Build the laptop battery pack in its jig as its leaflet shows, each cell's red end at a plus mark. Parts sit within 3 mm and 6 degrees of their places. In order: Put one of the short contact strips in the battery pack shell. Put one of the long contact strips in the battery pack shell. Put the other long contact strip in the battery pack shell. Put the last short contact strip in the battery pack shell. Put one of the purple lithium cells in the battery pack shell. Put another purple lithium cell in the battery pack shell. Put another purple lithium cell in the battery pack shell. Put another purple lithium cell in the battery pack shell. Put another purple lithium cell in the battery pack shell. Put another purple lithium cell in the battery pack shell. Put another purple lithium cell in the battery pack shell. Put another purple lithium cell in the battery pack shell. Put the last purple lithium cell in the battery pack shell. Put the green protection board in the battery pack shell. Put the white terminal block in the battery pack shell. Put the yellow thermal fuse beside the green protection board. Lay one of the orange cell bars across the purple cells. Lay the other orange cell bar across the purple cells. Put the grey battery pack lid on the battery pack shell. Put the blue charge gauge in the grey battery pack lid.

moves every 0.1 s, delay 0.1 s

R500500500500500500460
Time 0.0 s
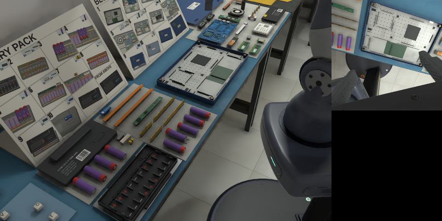C542 R530599478500600500497500600110e584520416

R498502497500500500460
R495506492500499500460
R490511485500497500460
R484517478500494500460
R479521471500491500460
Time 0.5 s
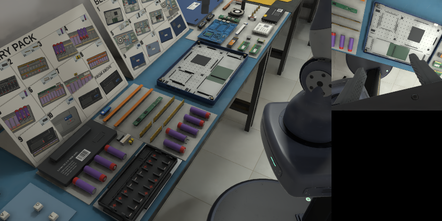C542 R527603473500600500494500600073e584520415

R475524466500488500460
R474525464500486500468
R474525463500485501500
R475525463499484501500
R476526465499484500500
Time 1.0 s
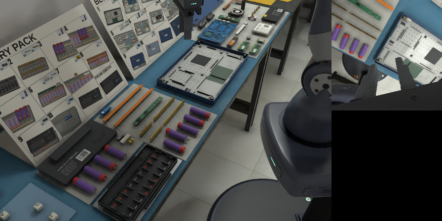C542 R513616454500600501469500595028e578521414

R475526466500483500500
R475525464500483501500
R476524464499483501500
R476524464499483501500
R476524465500484500500
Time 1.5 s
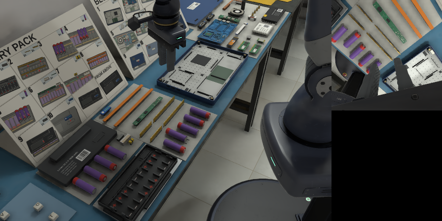C542 R500630435501600500441500581028e567524412

R476526463500484500500
R477530467499485501500
R479535474499486501500
R484536482500488501500
R491535489500490500500
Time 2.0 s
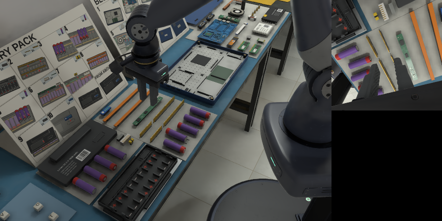C542 R487647418500600500421500561028e551531409

R497529494500493500500
R499520497500495501500
R500512499
R500506500
R500503500
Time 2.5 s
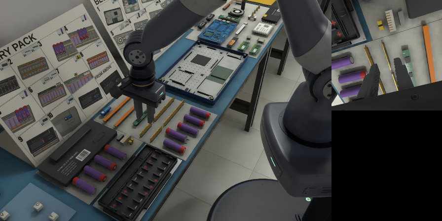C542 R485659415500600501415500553028e542537408

hold
hold
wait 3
R502499501
hold
hold
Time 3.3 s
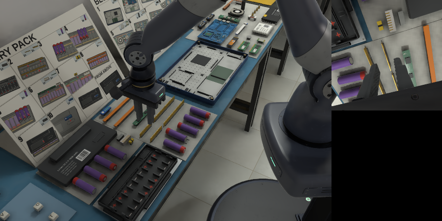C542 R485660415500600500415500553028e541538408

R500500500500500500485
R500503500
R500507500
R501512500499500500500
R501515499
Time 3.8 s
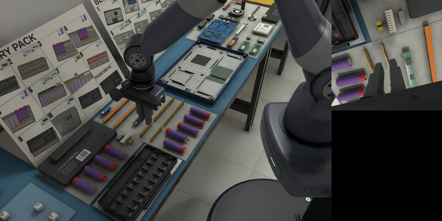C542 R485662415500600500415500553013e540538408

R501514500
R500509500
R500505500
R500502500
R501501500
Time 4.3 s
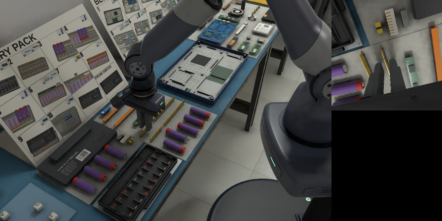C542 R485668415500600500415500553013e536542409

hold
hold
R500499500500500500487
hold
hold
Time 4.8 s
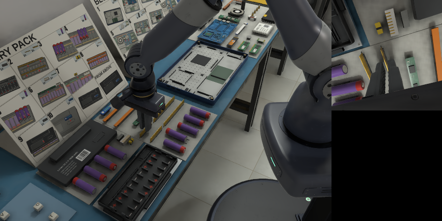C542 R485668415500600500415500553004e536542409

hold
R501499500
R501493500
R501485498
R500478488
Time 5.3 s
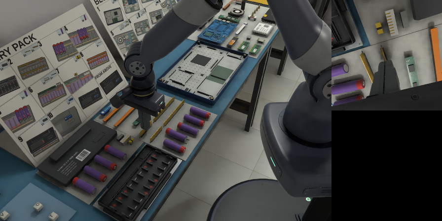C542 R485666415500600500415500553000e537541409

R499475475
R500482460
R501491449
R501498444
R500499445
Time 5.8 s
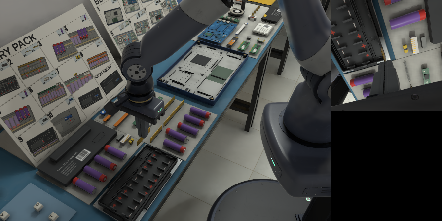C542 R485657395500600500415500553000e542537400

R501500444
R501500443
R500500444500499500500
R498501445
R499504452
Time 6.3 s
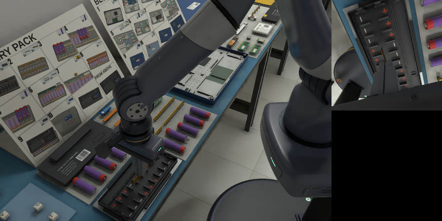C542 R484658364500600501415500552000e542539385

R500507463
R501509476
R501510487
R500508495
R500503500
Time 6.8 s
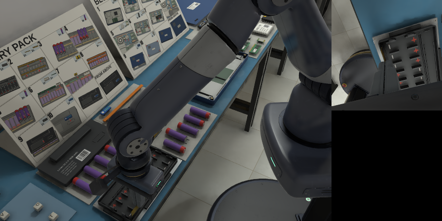C542 R484662349500600501415500552000e539544375

hold
R501500501499500500500
hold
hold
R501501502
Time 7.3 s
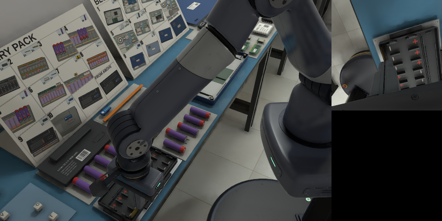C542 R484663349500600500415500552000e539545374

R502502502
R502503502501500500500
R501503501
R501503501
hold
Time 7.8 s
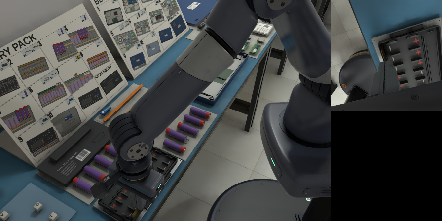C542 R484665349501600501415500552000e538545374

R501500501
hold
R500501501
R500502501
R500503501
hold
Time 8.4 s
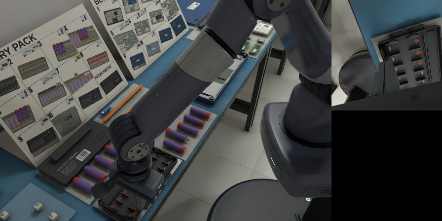C542 R484665349500600500415500552000e538546374

R500504500
R500505501
hold
hold
R500502501
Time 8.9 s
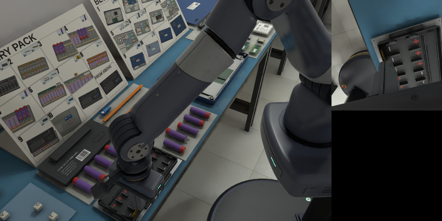C542 R484665349500600500415500552000e538546374

R500500501
R499500501
hold
R500499500
hold
R502499500
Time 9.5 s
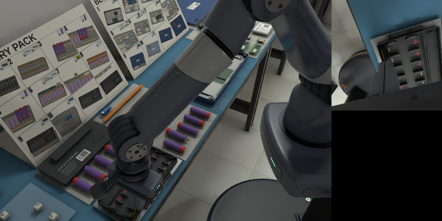C542 R484665349501600501415500552000e537546374

R502499500
hold
R501499502
hold
hold
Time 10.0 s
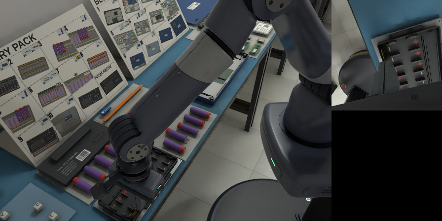C542 R484665349500600501415500552000e538546374

R500500501
hold
R500500500
R501501500
hold
R501501501
R501502501
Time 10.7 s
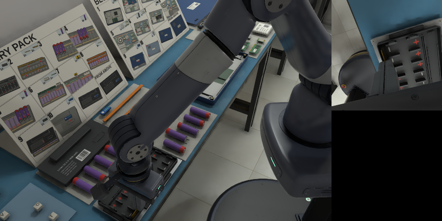C542 R484666349500600501415500552000e537546374

hold
R501502501
hold
hold
R501499501
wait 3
R500499501500500500514
R500499501500500500510
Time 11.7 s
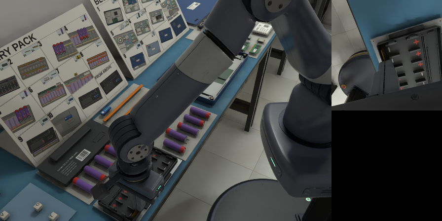C542 R484666349500600501415500552000e537546374

hold
R501500500
R501497501
R501491501
R503485507
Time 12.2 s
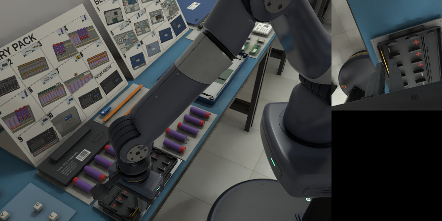C542 R484666349500600501415500552010e537546374

R508479521
R512479536
R516488549
R517496558500500500518
R516499559
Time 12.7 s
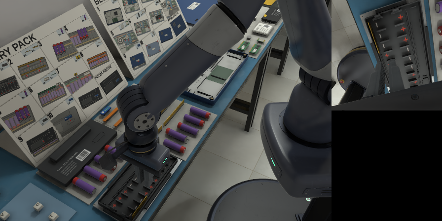C542 R489657364500600500415500552010e544538383

R515498559
R515498558
R516498557
R516498558
R516499557
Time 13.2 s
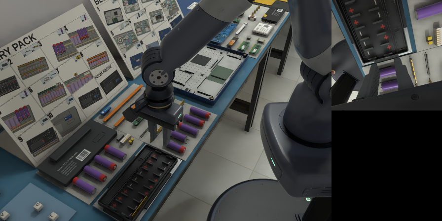C542 R497657395500600500415500552028e549532398

R516500558500500500500
R514502554
R512503550
R510504543
R508504531
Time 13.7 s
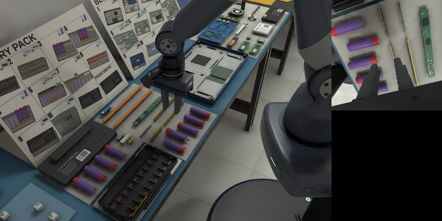C542 R505657425500600499415500552028e553530413

R506503519
R504503510
R502502505
hold
hold
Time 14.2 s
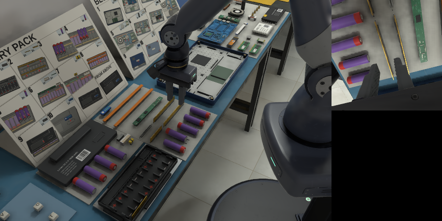C542 R507659435500600500414500552028e553531418

hold
hold
hold
R500500499
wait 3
R501503501500500500485
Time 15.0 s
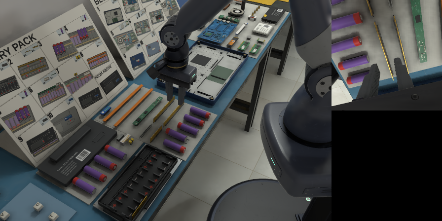C542 R507659435500600500414500552028e553531418

R502508502
R502514502
R502518502
R501515501
R501510500
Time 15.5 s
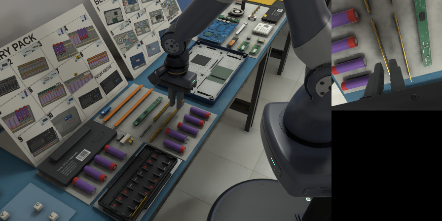C542 R508666436500600500415500552013e549534420

R501505500
R501503500
hold
R501500500
R501500500500500500487
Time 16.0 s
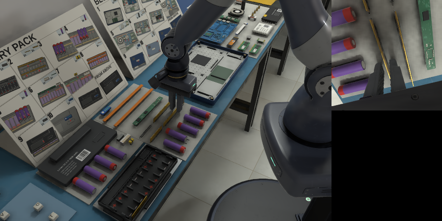C542 R508668436500600500414500552013e547536421

hold
hold
R501499500
R501499500
R501493500
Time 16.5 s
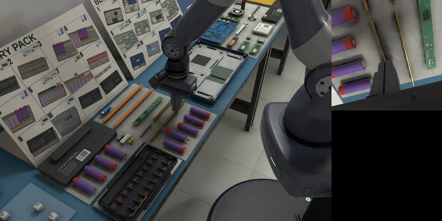C542 R508668435500600500414500552000e547536421

R500486498
R499479490
R498474480
R497479463
R495488449
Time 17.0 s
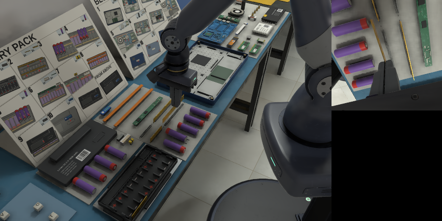C542 R507658429500600500415500552000e553531416

R493495444
R492498445
R491499446
R491501445
R492503446
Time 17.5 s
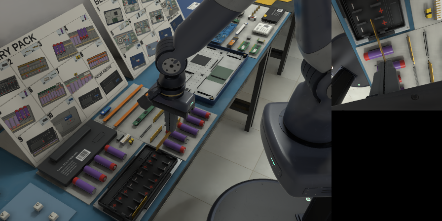C542 R503656399500600501415500552000e554529402

R492504447
R492505454
R494508463
R497510476
R499510488
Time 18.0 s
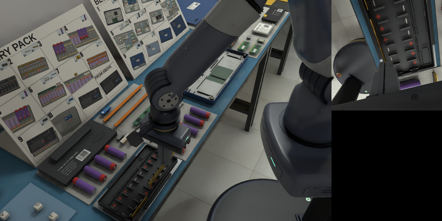C542 R499660375500600501414500552000e549533389

R500507496
R501504499
hold
R501500501
hold
hold
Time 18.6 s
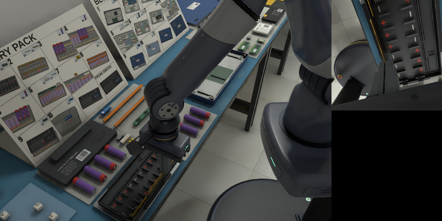C542 R499662373500600500415500552000e547535387

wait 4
R500502502
R500505503
R500505503
R501504502
R501503500
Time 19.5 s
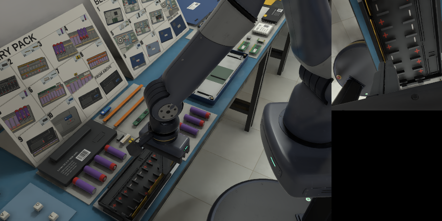C542 R499664374500600500414500552000e545536387

hold
R500501500
R501501501
R500501501
hold
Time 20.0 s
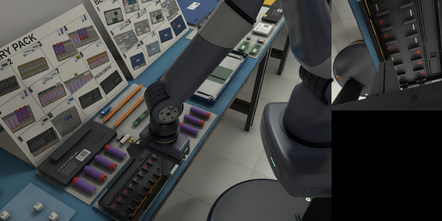C542 R499665373500600500414500552000e544536386

R500501502
R500501502
R500502501
R501502501
hold
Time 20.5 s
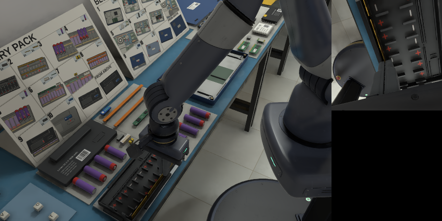C542 R499666374500600500414500552000e544537386

hold
R501501501501500500514
R501501501501500500510
hold
hold
hold
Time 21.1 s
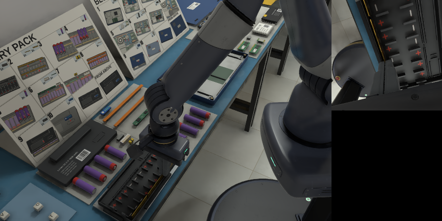C542 R499666374500600500415500552000e544537386

hold
R501498501
R501493500
R500487502
R500481513
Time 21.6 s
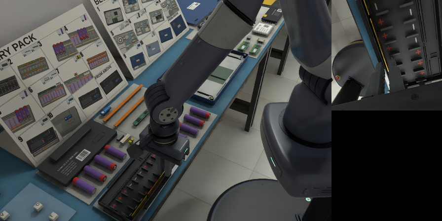C542 R499666374500600500415500552010e544536386

R501478527
R502484540
R502493550500500500518
R502498555
R502498557500500500500
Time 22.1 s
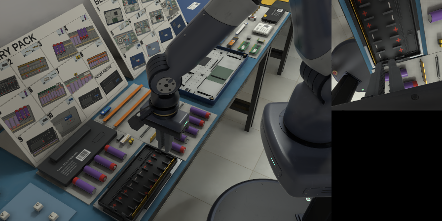C542 R499658390500600500414500552012e550531396

R502498557
R502499556
R501499555
R501500555
R501502549
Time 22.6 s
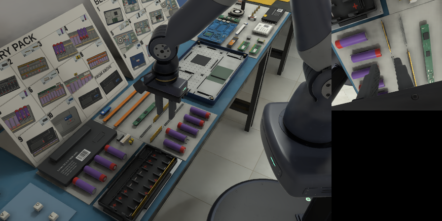C542 R500657420500600499414500552028e551531410

R502504541
R502505529
R501504518
R500503509
R500502503
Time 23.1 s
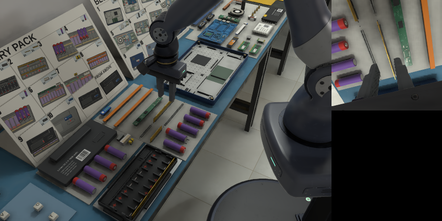C542 R500659439500600500414500552028e549534420

hold
R500500500
hold
hold
R501503500500500500485
R502508500
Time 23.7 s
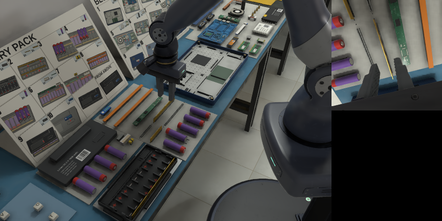C542 R500660440500600500414500552028e549534421

R502513500
R501516500
R500514500
R500510500
R500505500
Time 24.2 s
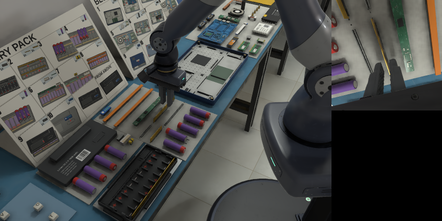C542 R500667440500600500414500552013e545538422

R500502501
R500501501
R501501500
hold
hold
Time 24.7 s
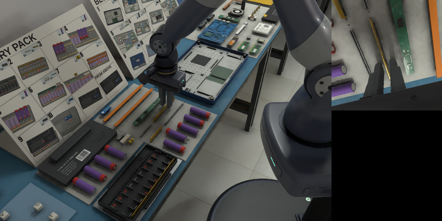C542 R500668440500600500414500552013e543539423

R500499500500501500487
hold
hold
hold
R500499500
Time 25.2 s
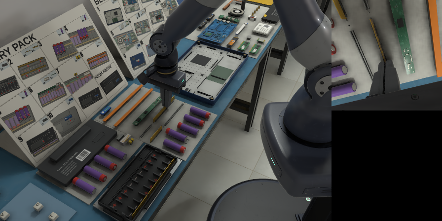C542 R500668440500600500415500552000e543539423

R501494500
R501487498
R498478489
R494475478
R489481464
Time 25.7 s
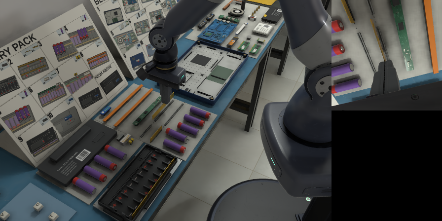C542 R499661437500600500415500552000e547536421

R485491453
R484498448
R485501448
R483501449
R480500449
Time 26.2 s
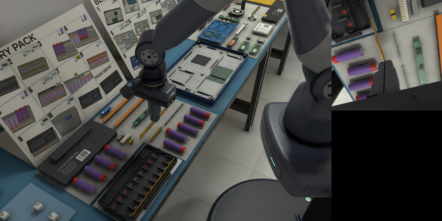C542 R491658411500600501415500552000e546534407

R479500448
R479500446
R481499447
R484500450
R486502457499499501500
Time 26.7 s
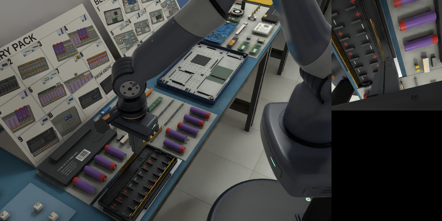C542 R480658382500600501415500553000e540539393

R488505467
R492508479
R496509488
R499506495
R501503498
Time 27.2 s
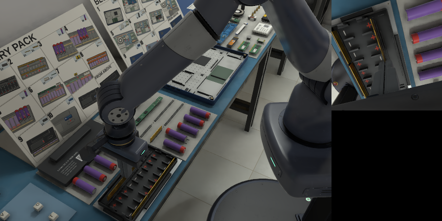C542 R475662369500600500414500552000e535545385

R501501500
hold
hold
R500502502
R500504502
R500505502
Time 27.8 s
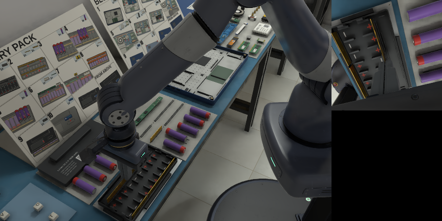C542 R475663368500600500414500552000e534545384

R500504501
hold
R501501500
R501501501
R502501501
